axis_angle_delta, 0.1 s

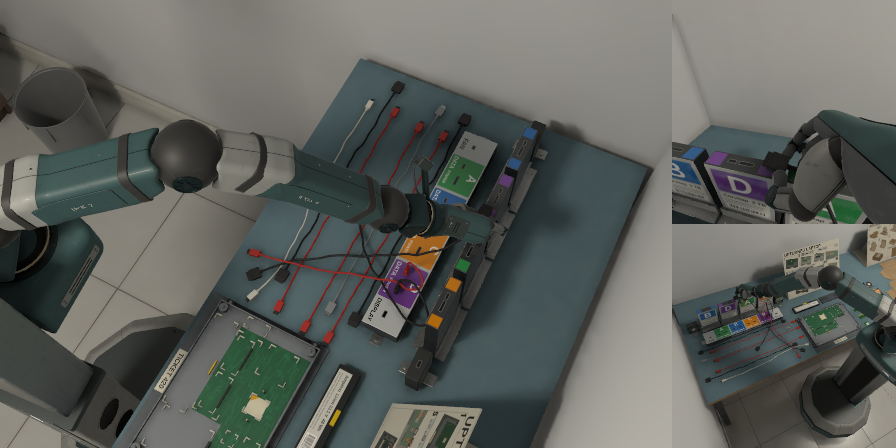R 459 -677 163, 63 -15 -76, -21 -98 1, 9, tips 17 30 107, 18 63 108, 6 45 63. Base. Camera -198 -755 1431, 39 23 -89, 38 -92 -7

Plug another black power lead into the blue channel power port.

position: -0.5 1.9 1.2; rotation: -0.37 0.69 0.62 7.3; gripper: 0.0; thumb: 0.1 0.5 -0.2; index: 0.1 -0.7 -0.3; middle: 0.0 0.1 -0.1
base: 0.0 0.0 0.0
